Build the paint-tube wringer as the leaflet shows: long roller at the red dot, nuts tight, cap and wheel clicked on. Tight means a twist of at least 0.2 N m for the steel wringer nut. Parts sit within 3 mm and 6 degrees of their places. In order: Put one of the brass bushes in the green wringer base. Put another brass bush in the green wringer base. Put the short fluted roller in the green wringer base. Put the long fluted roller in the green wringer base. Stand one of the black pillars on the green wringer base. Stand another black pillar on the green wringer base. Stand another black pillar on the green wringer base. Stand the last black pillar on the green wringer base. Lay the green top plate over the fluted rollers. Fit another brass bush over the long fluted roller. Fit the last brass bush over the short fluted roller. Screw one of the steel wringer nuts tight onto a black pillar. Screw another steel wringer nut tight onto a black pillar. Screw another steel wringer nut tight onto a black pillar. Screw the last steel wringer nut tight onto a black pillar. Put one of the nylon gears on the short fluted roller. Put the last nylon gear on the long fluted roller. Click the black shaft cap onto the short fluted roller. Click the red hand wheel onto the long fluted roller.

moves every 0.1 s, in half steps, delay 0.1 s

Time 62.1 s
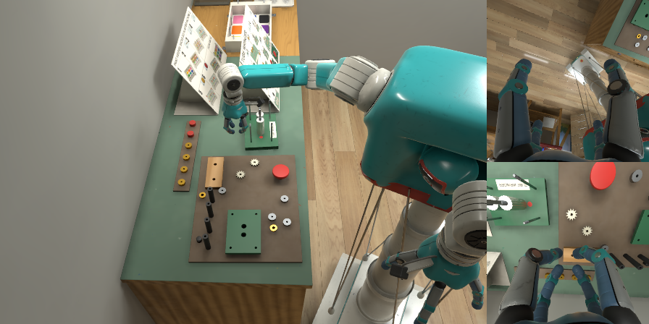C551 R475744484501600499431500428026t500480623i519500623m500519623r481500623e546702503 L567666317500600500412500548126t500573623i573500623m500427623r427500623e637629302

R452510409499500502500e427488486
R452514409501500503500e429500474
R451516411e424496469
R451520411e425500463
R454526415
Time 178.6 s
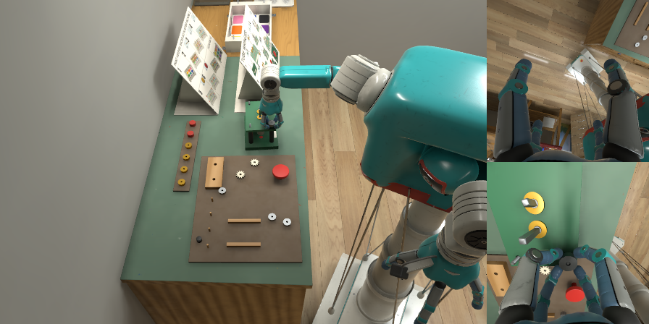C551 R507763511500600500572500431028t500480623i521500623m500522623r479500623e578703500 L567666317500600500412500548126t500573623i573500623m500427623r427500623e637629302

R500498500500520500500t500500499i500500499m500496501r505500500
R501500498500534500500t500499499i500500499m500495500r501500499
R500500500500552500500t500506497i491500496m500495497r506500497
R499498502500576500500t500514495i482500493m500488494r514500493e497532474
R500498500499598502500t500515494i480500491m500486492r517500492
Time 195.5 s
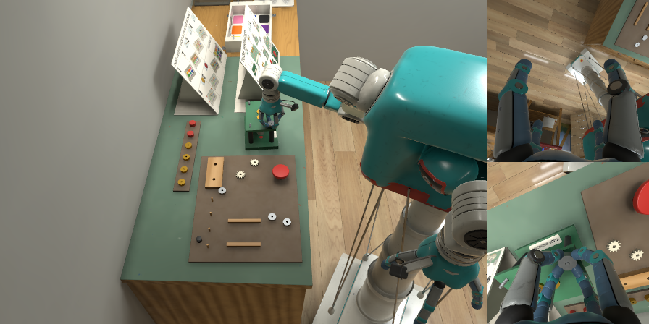C551 R507763511500600500408500462020t500483623i517500623m500516623r483500623e573720484 L567666317500600500412500548126t500573623i573500623m500427623r427500623e637629302

R501496498499608502500t500516492i480499488m500480488r521499488e499502497
R501496498499608502500t500517491i478499487m500477486r523499486e502498501
R501496498502608501500i478499487r523499486e502500501
R501496498500610500500i478499487r523499486e501498503
R501496498499608502500i478499487r523499486e499502497
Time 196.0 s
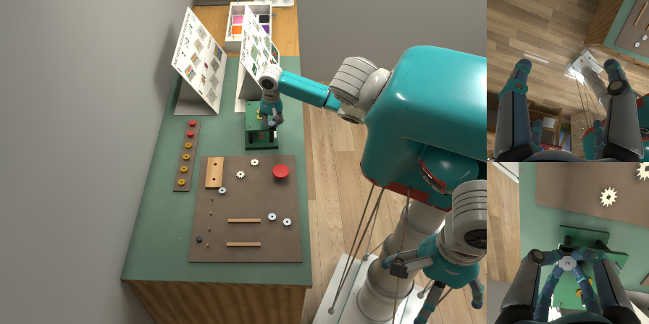C551 R507763511500600500425500566019t500483623i516500623m500516623r483500623e573720483 L567666317500600500412500548126t500573623i573500623m500427623r427500623e637629302

R501496498499608502500e498504495
R502496496502610501500e497504497
R499496497502610501500e500500500
R499496497500610500500e500500500
R499496497499608502500
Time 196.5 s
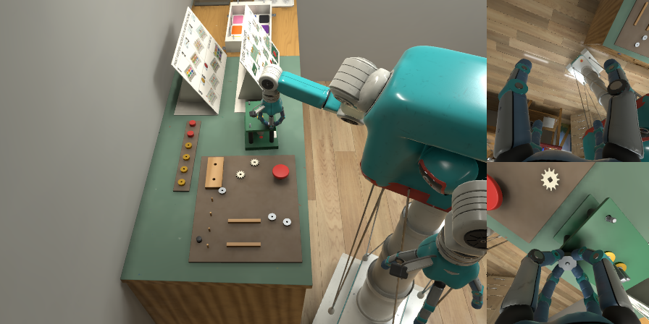C551 R507763511500600500505500600019t500483623i516500623m500516623r484500623e573721483 L567666317500600500412500548126t500573623i573500623m500427623r427500623e637629302

R499496497501608503500
R499496497502608501500
R497496497500610500500
R496496498500610500500
R496494498502610501500
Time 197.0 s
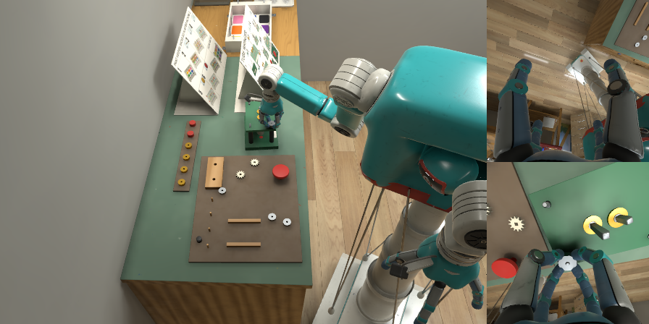C551 R508763511500600500592500540019t500483623i516500623m500516623r484500622e567727475 L567666317500600500412500548126t500573623i573500623m500427623r427500623e637629302

R496494498502608501500
R496494498502602501500
R496494498502564501500i478499487m499477486r523499487
R498494499502522501500i478499487m499478486r523499486e494502495
Ri478499487m499478486r522499487
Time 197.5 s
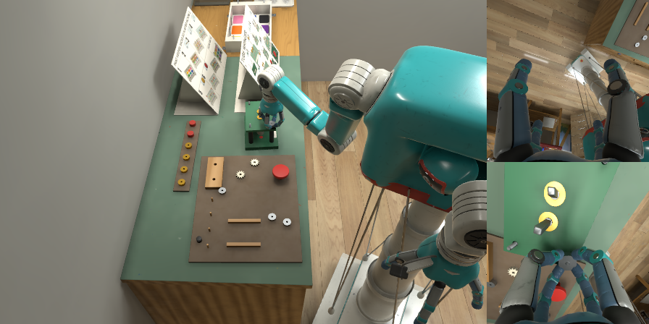C551 R508764511500600500589500455019t500483623i516500623m500516623r484500622e557733464 L567666317500600500412500548126t500573623i573500623m500427623r427500623e637629302

Ri478499487m499478487r522499487
Rt500511494i485499492m499485492r515499492
R498494499500496500500t500504498i495500498m500495498r505500498
R498494499500492500500t500499500i501500500m500501500r499500500
R498496499500480500500t500498500i502500500m500502500r498500500
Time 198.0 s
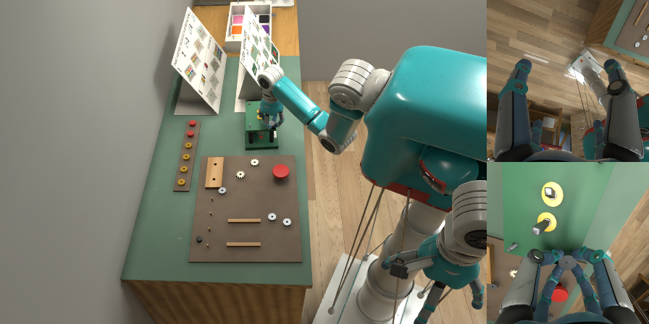C551 R508763511500600500589500455021t500482623i518500623m500516623r483500623e558733464 L567666317500600500412500548126t500573623i573500623m500427623r427500623e637629302

R500496500500464500500t500497500i502500500m500503500r497500500
R500496500498434499500t500496500i503500500m500503500r496500500
R499498502498408499500t500495499i505500499m500506499r494500500
R501500503500398500500t500497500i505500499m500505500
R502498501500396500500i503500500e555460563
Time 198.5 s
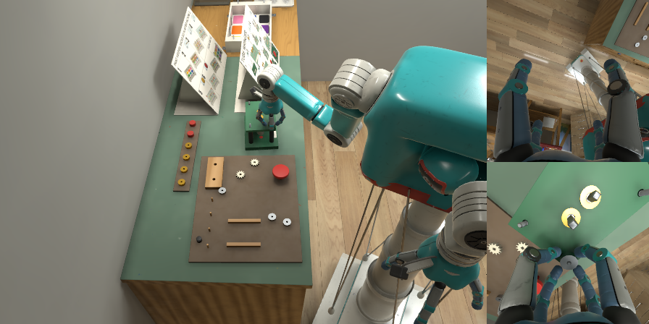C551 R507763510500600500600500500030t500477623i522500623m500521623r479500623e563730470 L567666317500600500412500548126t500573623i573500623m500427623r427500623e637629302

R502498501498394499500i501500500e562442581
R504498502498394499500
R502500501498394499500
R500498500498394499500
R500498500498396499500
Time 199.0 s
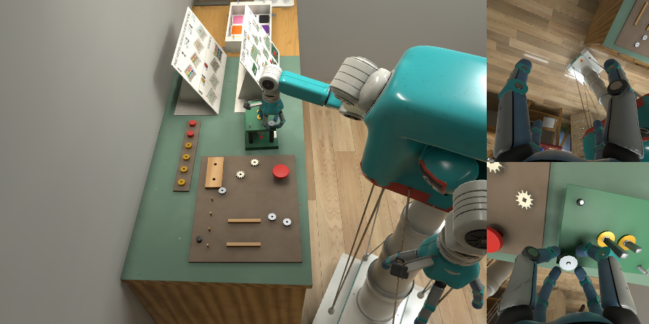C551 R507763511500600501548499588035t500476623i525500623m500524623r476500623e574719485 L567666317500600500412500548126t500573623i573500623m500427623r427500623e637629302

R502498501498396499500
R502498501498396499500e511468529
R499496502498394499500
R500498500498394499500
R502498501500396500500e508468526
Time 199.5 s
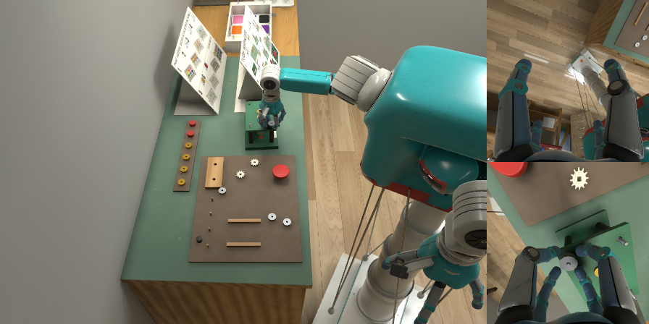C551 R507763510500600500463500593035t500476623i525500623m500524623r476500623e578709495 L567666317500600500412500548126t500573623i573500623m500427623r427500623e637629302

R502498501498396499500e503484512
R502498501498394499500e501498503
R500498500498394499500e501502498
R500498500500394500500e500506496
R500498500500394500500e498506495
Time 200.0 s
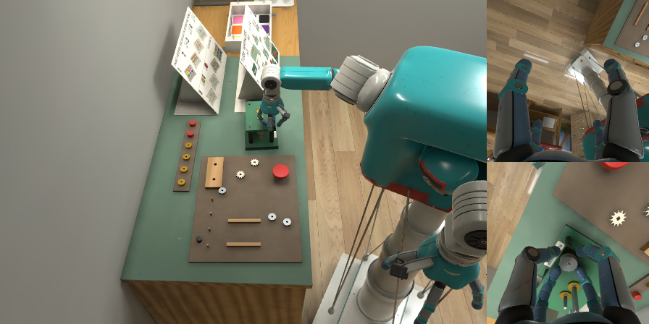C551 R507763511500600500401500512035t500476623i525500623m500524623r476500623e579705498 L567666317500600500412500548126t500573623i573500623m500427623r427500623e637629302

R500498500498394499500e499498502
R499498502499394497500e498496504
R499498502501394498500e498500499
R500498500500394500500e501502498
R502498501498394499500e502500501
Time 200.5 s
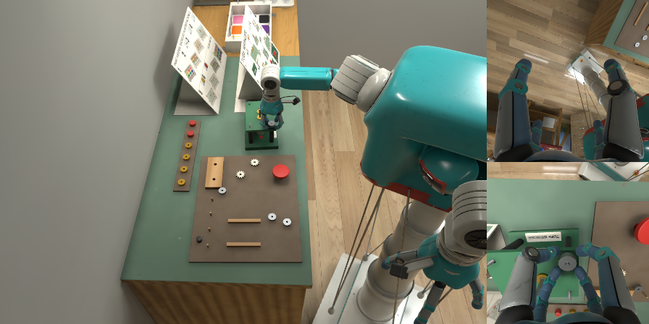C551 R507763511500600500434500424035t500476623i525500623m500524623r476500623e578705498 L567666317500600500412500548126t500573623i573500623m500427623r427500623e637629302

R502498501498394499500e501498503
R500496500500392500500e499496502
R500498500500394500500e500498500
R500498500500394500500e499504497
R500498500498394499500e499500502
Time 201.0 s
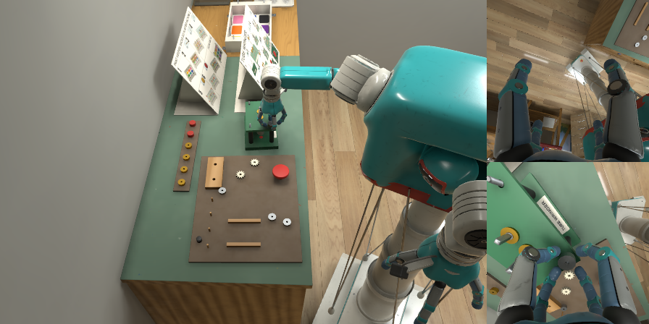C551 R507763511500600500526500403035t500476623i525500623m500524623r476500623e579705498 L567666317500600500412500548126t500573623i573500623m500427623r427500623e637629302

R500498500499394497500e498496504
R501498503501394498500
R500498500500402500500e502472521
R502498501500438500500
hold
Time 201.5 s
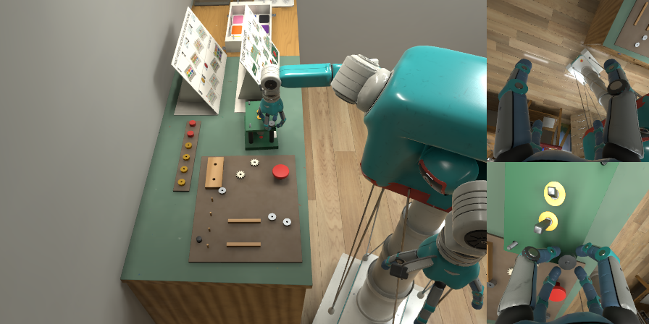C551 R507763510500600500593500463035t500476623i525500623m500524623r476500623e578701501 L567666317500600500412500548126t500573623i573500623m500427623r427500623e637629302

hold
hold
Rt500506500i496500500m500495500r504500500
hold
R500498500500504500500t500506500i496500500m500495500r504500500
R500498500500508500500t500502499i496500500m500494499r504500500
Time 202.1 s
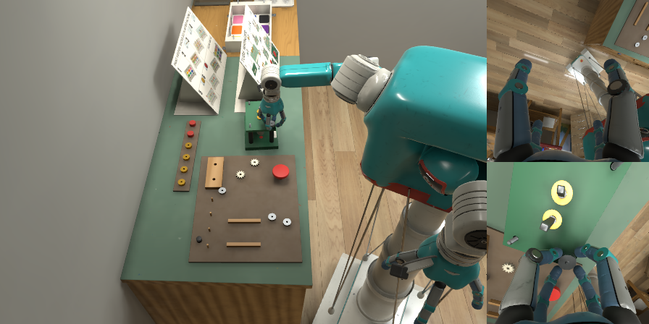C551 R507763511500600500594500466027t500480624i522500623m500521623r478500623e579700501 L567666317500600500412500548126t500573623i573500623m500427623r427500623e637629302

R500498500500512500500t500500499i496500500m500495500r504500500
R502498501500518500500i496500500m500495500r504500500
R502498501500534500500i495500500m500501500r504500500
R500498500500552500500i495500500m500501500r499500500
R500498500499576502500t500505498i494500497m500492496r507500497e498532475
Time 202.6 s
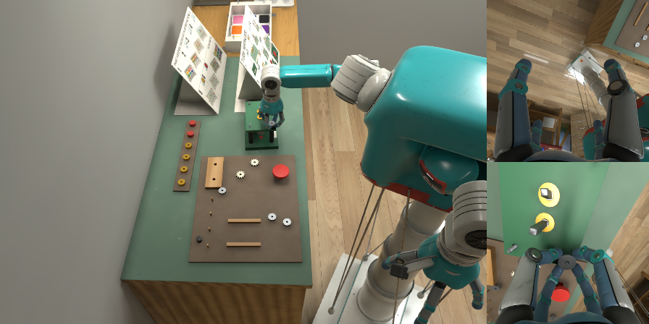C551 R507763511500600500585500447024t500480623i518500624m500517624r482500624e578702500 L567666317500600500412500548126t500573623i573500623m500427623r427500623e637629302

R500498500499594502500t500512495i484500491m500481491r517500491
R500498500502604501500t500515492i479500486m500476486r523500487e494542466
R500498500502606501500t500516491i477500485m500475485r524500485
R500496500502606501500t500512494i482500490m500480489r520500489
R500496500500606500500e485540462
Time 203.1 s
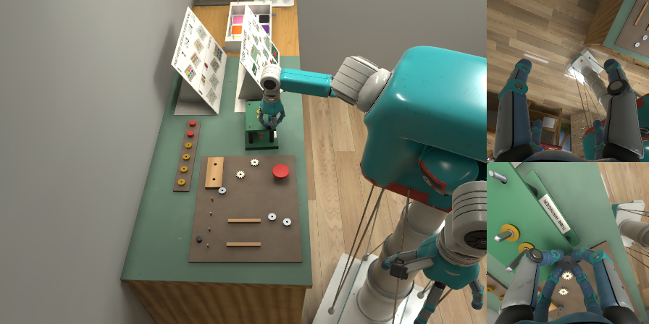C551 R507763511500600500512500401019t500482622i516500622m500515623r483500622e578711493 L567666317500600500412500548126t500573623i573500623m500427623r427500623e637629302

R500496500500606500500
R500496500502606501500
R500496500502606501500e489520477
R502496501500606500500e496506494
R502496501500606500500e500500500
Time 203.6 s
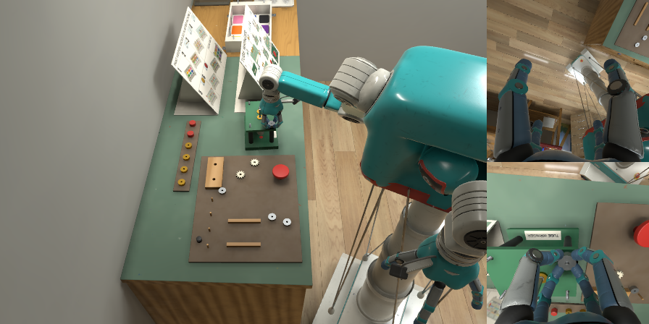C551 R507763511500600500424500435020t500482622i516500622m500515623r483500623e574720484 L567666317500600500412500548126t500573623i573500623m500427623r427500623e637629302

R502496501500606500500t500513493i481500489m500478487r521500488e499502497
R502496501502604501500t500515492i478500487m500476485r524500486e501500498
R503496499502606501500t500517491i476500485m500473483r526500484e503500499
R503496499500606500500t500518490i475500484m500472482r527500483e502500501
R503496499499606502500e501502498
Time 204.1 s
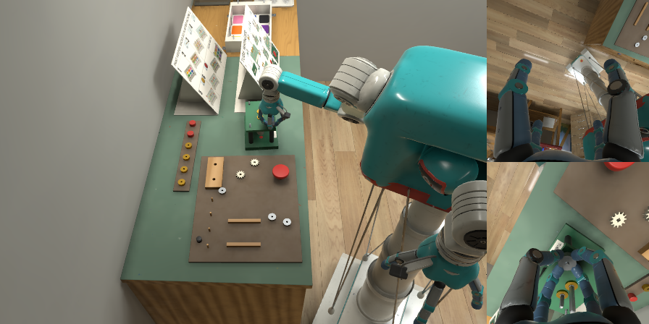C551 R507763511500600501404500527019t500483622i516500622m500515623r483500622e573720484 L567666317500600500412500548126t500573623i573500623m500427623r427500623e637629302

R503496499499606502500e498504495
R503496499500606500500e499502497
R503496499500606500500e500500500
R503496497500606500500e502500501
R502496496502608501500e501500498
